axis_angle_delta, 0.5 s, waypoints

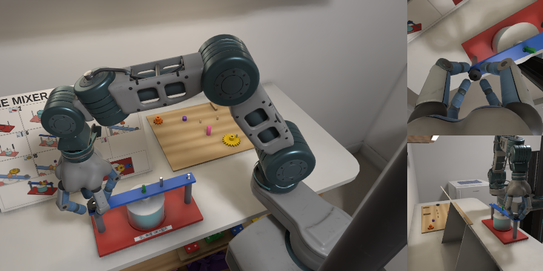R 340 452 139, 0 0 -100, -95 -31 0, 38, tips 0 -29 158, 28 0 157, 0 29 157, -28 0 157. Base. Camera -136 425 736, 66 -34 -66, -41 -91 6

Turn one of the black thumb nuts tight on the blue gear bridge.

position: 0.0 0.0 -0.1; rotation: 0.00 0.00 1.00 16.5; gripper: 2.1; thumb: 0.0 0.9 0.0; index: -0.6 0.0 0.1; middle: 0.0 -0.9 0.0; ring: 0.7 0.0 0.0
base: 0.0 0.0 0.0
